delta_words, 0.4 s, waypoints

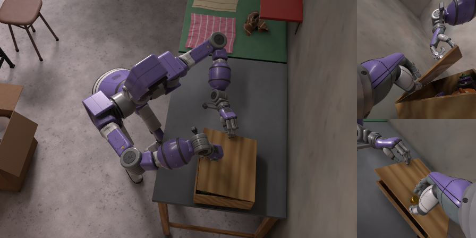R 119 1590 703, -27 96 3, 94 26 21, 39, tips 15 20 124, 24 74 126, 6 74 125, -10 40 66. L 230 1639 833, 15 47 -87, -25 87 42, 14, tips 15 -32 124, 23 -61 126, 6 -61 125, -10 -40 66. Base. Camera 2583, -1 87 49, 100 1 0

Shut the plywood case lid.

R left 1 down 3 tipright 1 open 1t500500500i500500500m500500500r500500500 L away 1 close 4t501496499i500500500m500501500r500500500 B500500500
